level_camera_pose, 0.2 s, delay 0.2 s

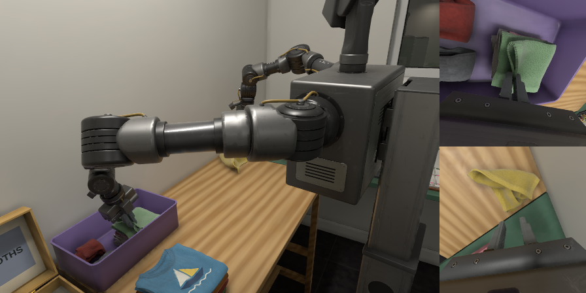R 111 476 1429, -8 99 11, -59 -14 79, 31. L -313 571 787, 19 95 27, 53 -33 79, 5. Base. Camera 662, -2 37 93, 100 4 0
R528619607492599511441486579031 L422643447519595527553467579005 B500500500

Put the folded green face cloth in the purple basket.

L420643445527588540549452573005
